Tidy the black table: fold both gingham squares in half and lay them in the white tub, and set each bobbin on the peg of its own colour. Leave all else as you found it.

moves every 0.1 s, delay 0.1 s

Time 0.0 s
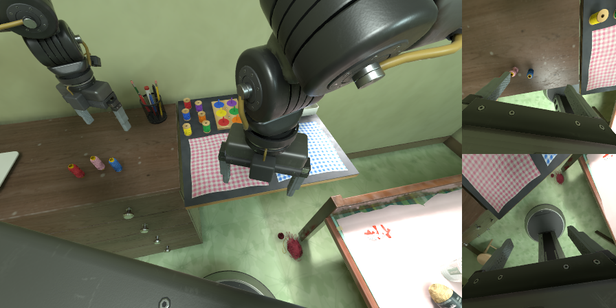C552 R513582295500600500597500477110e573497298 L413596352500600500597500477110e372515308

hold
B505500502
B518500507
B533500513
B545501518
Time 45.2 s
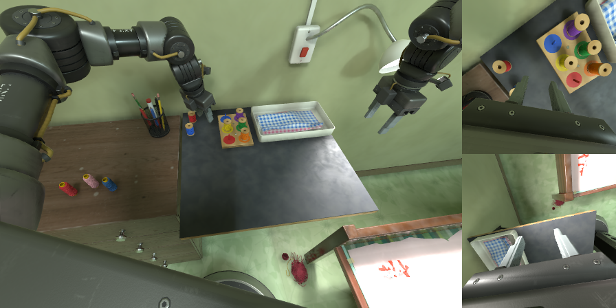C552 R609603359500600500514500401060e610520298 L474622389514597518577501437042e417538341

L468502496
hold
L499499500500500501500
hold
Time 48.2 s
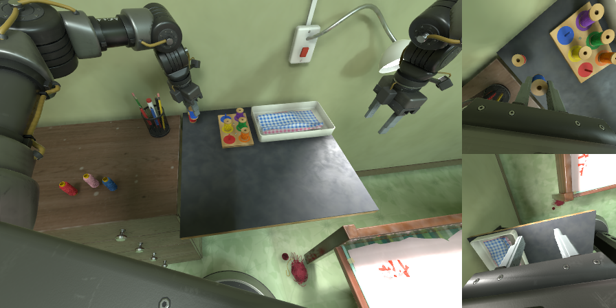C552 R609602359500600500514500401060e610520298 L468616391512599513574500433029e415535341

L551502525e567503507
L550502524e570504502
L546503523
L533510516
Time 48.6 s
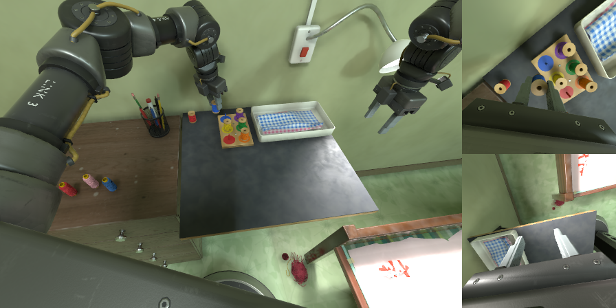C552 R609602359500600500514500401060e610520298 L488617401512599512574499433029e441537343

L517517509
L505514504
hold
L499500500
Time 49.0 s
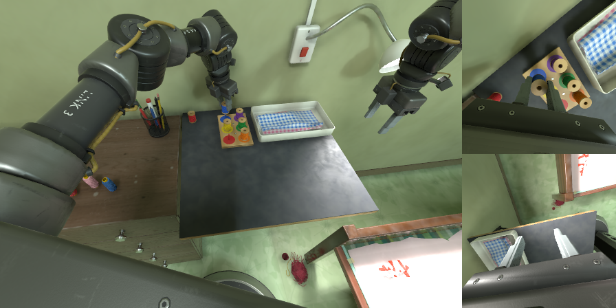C552 R609603359500600500514500401060e610520297 L495622404511599513574500433029e457542342

hold
hold
hold
L500507499
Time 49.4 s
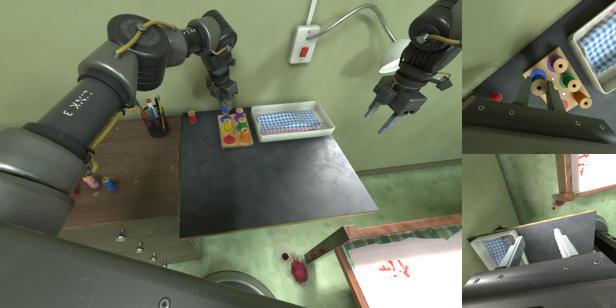C552 R609603359500600500514500401060e610520298 L495622405511599513574500433029e457543342

L500514498
L500521499
L499523500
L500518500
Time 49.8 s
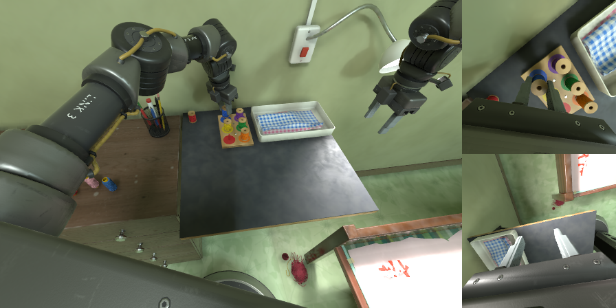C552 R609602359500600500514500401060e610520298 L495628404511599513574500433029e457546342

L500509500500500500513
hold
hold
hold
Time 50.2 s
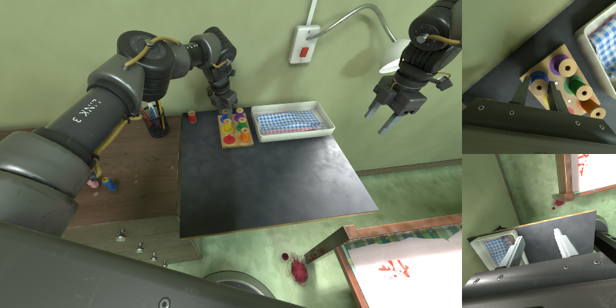C552 R609602359500600500514500401060e610520298 L495632404511599513574500433042e457549342

hold
hold
L498478500
L494461500500498500500
L477465501502487499500
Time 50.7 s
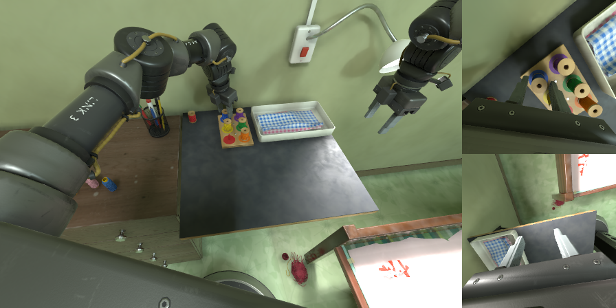C552 R609603359500600500514500401060e610520297 L494627404511599513574500433042e457547342

L458486501503476499500
L444499503504469498500e437497504
L441503503504467498500e441500500
L441504503504466498500e447503497
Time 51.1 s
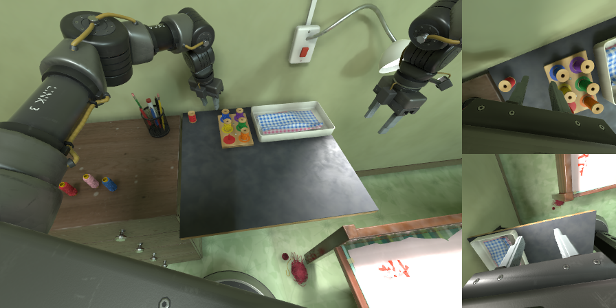C552 R609602359500600500514500401060e610520297 L478621405507598520592501461042e439541344

L445503502503468498500e457506496
L465502501502480499500e472504496
L485501500501492500500e489500498
Le500499500
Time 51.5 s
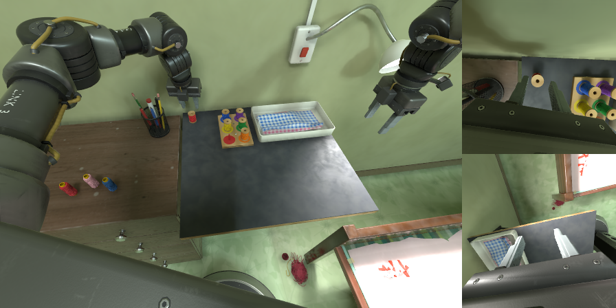C552 R609602359500600500514500401060e610520298 L460622406501597526600500495042e421543343

hold
L501500500500500500500
L499507500
L499519500
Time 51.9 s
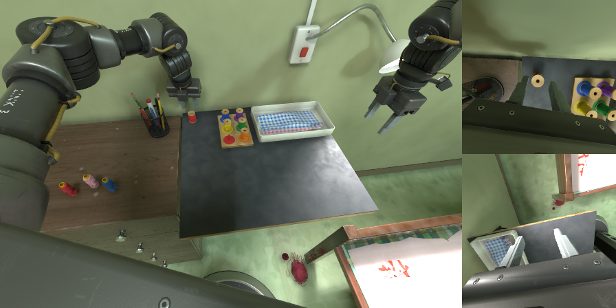C552 R609603359500600500514500401060e610520298 L460623406501597526600500496042e421543343

L500528500
L501529500
L501522500500500500460
L500512499500500500460
